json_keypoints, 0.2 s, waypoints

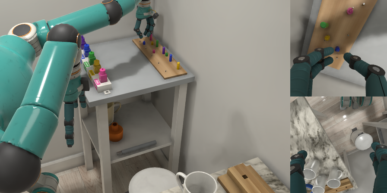R 331 -184 241, 0 0 -100, 0 100 0, 126, tips 0 -75 146, 12 74 147, -12 74 147. L 507 650 65, 1 -1 -100, -71 -70 0, 20, tips 0 19 145, 12 -18 146, -12 -18 147. Base. Camera 504 -875 847, 1 80 -60, 100 0 2
{"right": {"points": [330.9, -184.4, 360.9, 331.0, -257.4, 240.8, 330.9, -111.3, 240.9], "thumb": [0.0, -74.9, 145.6], "index": [11.5, 73.6, 146.7], "middle": [-11.5, 73.6, 146.7]}, "left": {"points": [505.8, 651.5, 185.4, 492.9, 636.5, 65.4, 521.3, 664.4, 65.4], "thumb": [0.0, 18.8, 145.2], "index": [11.5, -17.7, 146.3], "middle": [-11.5, -18.5, 146.6]}, "base": [0.0, 0.0, 0.000]}

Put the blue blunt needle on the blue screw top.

{"right": {"points": [331.0, -184.4, 360.8, 331.1, -257.4, 240.8, 331.0, -111.3, 240.8]}, "left": {"points": [505.5, 652.5, 166.5, 492.6, 637.5, 46.5, 521.1, 665.4, 46.5], "thumb": [0.0, 18.5, 145.6], "index": [11.5, -17.8, 146.2], "middle": [-11.5, -18.1, 146.5]}, "base": [-0.1, 0.0, 0.000]}
